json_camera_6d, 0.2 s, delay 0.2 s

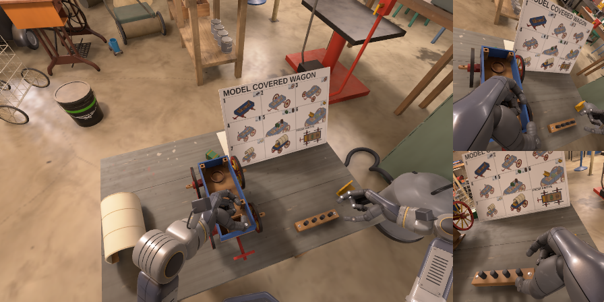R 368 181 694, -77 41 48, -7 -81 58, 25, tips 15 19 124, 15 74 125, 7 43 74, -10 40 67, -22 39 59. L 45 150 551, 86 24 45, 25 57 -78, 20, tips 16 -22 107, 17 -71 108, 6 -43 74, -10 -40 66, -22 -39 60. Base. Camera 731, 2 -58 -81
{"right": {"position": [0.368, 0.181, 0.694], "rotation": [-0.630, -0.419, -0.654, -0.070, -0.808, 0.585], "gripper": 0.025, "thumb": [0.015, 0.019, 0.124], "index": [0.015, 0.074, 0.125], "middle": [0.007, 0.043, 0.074], "ring": [-0.010, 0.040, 0.067], "little": [-0.022, 0.039, 0.059]}, "left": {"position": [0.045, 0.150, 0.551], "rotation": [0.445, -0.785, -0.432, 0.245, 0.570, -0.784], "gripper": 0.020, "thumb": [0.016, -0.022, 0.107], "index": [0.017, -0.071, 0.108], "middle": [0.006, -0.043, 0.074], "ring": [-0.010, -0.040, 0.066], "little": [-0.022, -0.039, 0.060]}, "base": [0.000, 0.000, 0.000]}

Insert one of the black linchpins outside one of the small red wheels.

{"right": {"position": [0.368, 0.181, 0.693], "rotation": [-0.631, -0.418, -0.654, -0.070, -0.808, 0.585], "gripper": 0.025, "thumb": [0.015, 0.019, 0.124], "index": [0.015, 0.074, 0.125], "middle": [0.007, 0.043, 0.074], "ring": [-0.010, 0.041, 0.066], "little": [-0.021, 0.039, 0.059]}, "left": {"position": [0.091, 0.142, 0.557], "rotation": [0.602, -0.569, -0.560, 0.121, 0.758, -0.641], "gripper": 0.019, "thumb": [0.016, -0.023, 0.107], "index": [0.017, -0.071, 0.108], "middle": [0.006, -0.044, 0.074], "ring": [-0.010, -0.040, 0.066], "little": [-0.021, -0.039, 0.059]}, "base": [0.000, 0.000, 0.000]}
